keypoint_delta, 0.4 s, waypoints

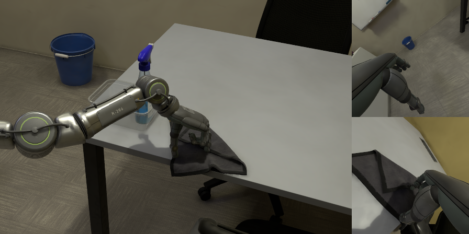R 69 924 1204, 6 99 -14, 96 -2 26, 55, tips 17 4 149, 18 102 150, 8 52 86, -12 48 77, -25 46 69. L -1041 935 1740, 0 100 0, -33 0 -94, 114, tips 18 13 147, 25 -124 148, 5 -124 149, -15 -125 145, -33 -123 122. Camera 1694, 1 56 83, 100 -2 0

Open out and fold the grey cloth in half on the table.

R505513522555486452510487469t501513499i500488499m500500494r500500495l501501496 L500500500
